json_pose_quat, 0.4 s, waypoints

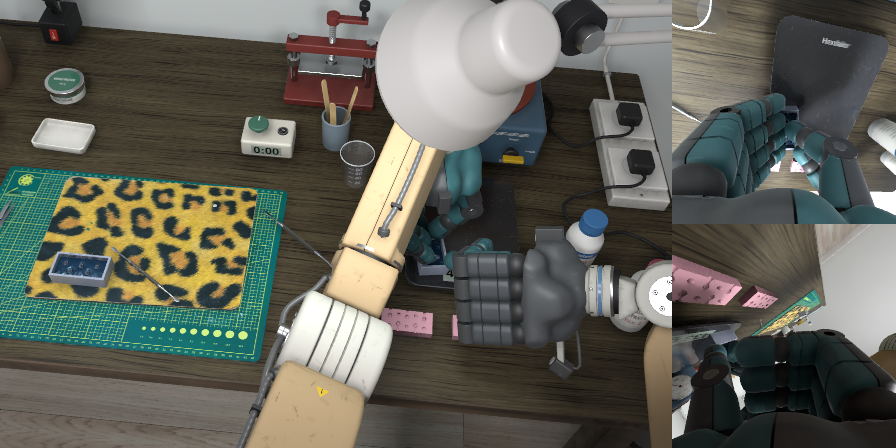R 582 48 106, 17 91 -37, -77 36 52, 46, tips 0 -101 178, 43 -29 118, 14 -29 118, -14 -29 118, -43 -29 118. L 708 59 65, 1 -8 -100, 17 -98 8, 0, tips 0 15 178, 43 -9 184, 14 -9 184, -14 -9 184, -43 -9 184. Camera 99 169 855, 60 2 -80, 9 -100 4
{"right": {"position": [0.582, 0.048, 0.106], "rotation": [0.306, -0.317, 0.764, 0.470], "gripper": 0.046, "thumb": [0.000, -0.101, 0.178], "index": [0.043, -0.029, 0.118], "middle": [0.014, -0.029, 0.118], "ring": [-0.014, -0.029, 0.118], "little": [-0.043, -0.029, 0.118]}, "left": {"position": [0.708, 0.059, 0.065], "rotation": [0.041, 0.996, 0.083, 0.001], "gripper": 0.000, "thumb": [0.000, 0.015, 0.178], "index": [0.043, -0.009, 0.184], "middle": [0.014, -0.009, 0.184], "ring": [-0.014, -0.009, 0.184], "little": [-0.043, -0.009, 0.184]}}

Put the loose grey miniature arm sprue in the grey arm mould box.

{"right": {"position": [0.582, 0.048, 0.104], "rotation": [0.302, -0.315, 0.766, 0.472], "gripper": 0.047, "thumb": [0.000, -0.102, 0.178], "index": [0.043, -0.029, 0.119], "middle": [0.014, -0.029, 0.119], "ring": [-0.014, -0.029, 0.119], "little": [-0.043, -0.029, 0.119]}, "left": {"position": [0.708, 0.059, 0.064], "gripper": 0.006, "thumb": [0.000, 0.024, 0.180], "index": [0.043, -0.008, 0.184], "middle": [0.014, -0.008, 0.184], "ring": [-0.014, -0.008, 0.184], "little": [-0.043, -0.008, 0.184]}}
